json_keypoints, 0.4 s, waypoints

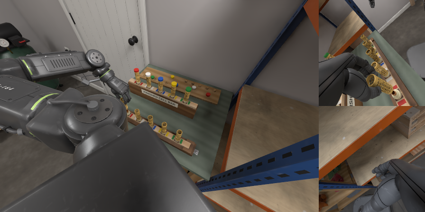R 262 -329 105, -14 87 -48, 76 -21 -61, 81, tips 13 -10 103, 18 89 104, 3 90 105, -11 90 102, -24 88 86. L 176 462 151, 1 -1 -100, -47 88 -1, 18, tips 12 -25 104, 20 -56 105, 5 -55 105, -8 -35 48, -18 -35 44. Base. Head 53 53. Camera 94 60 595, 36 49 -80, 80 -60 0
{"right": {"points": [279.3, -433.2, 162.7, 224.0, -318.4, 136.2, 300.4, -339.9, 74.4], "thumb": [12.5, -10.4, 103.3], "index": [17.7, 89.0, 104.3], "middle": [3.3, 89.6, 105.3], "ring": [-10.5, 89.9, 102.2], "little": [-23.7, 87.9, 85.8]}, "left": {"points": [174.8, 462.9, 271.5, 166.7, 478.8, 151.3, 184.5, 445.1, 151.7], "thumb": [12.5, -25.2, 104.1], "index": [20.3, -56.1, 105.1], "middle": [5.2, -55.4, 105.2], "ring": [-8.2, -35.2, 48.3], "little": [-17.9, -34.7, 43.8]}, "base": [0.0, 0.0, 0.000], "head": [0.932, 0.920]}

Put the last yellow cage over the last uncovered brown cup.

{"right": {"points": [279.5, -433.3, 162.5, 224.2, -318.6, 136.0, 300.6, -340.1, 74.2]}, "left": {"points": [175.0, 461.8, 262.3, 169.6, 472.2, 142.4, 180.4, 451.5, 142.3], "thumb": [12.9, -33.0, 102.1], "index": [19.4, -53.0, 104.4], "middle": [5.2, -52.1, 103.7], "ring": [-8.3, -34.9, 48.5], "little": [-17.6, -34.7, 43.8]}, "base": [0.0, 0.1, 0.000]}
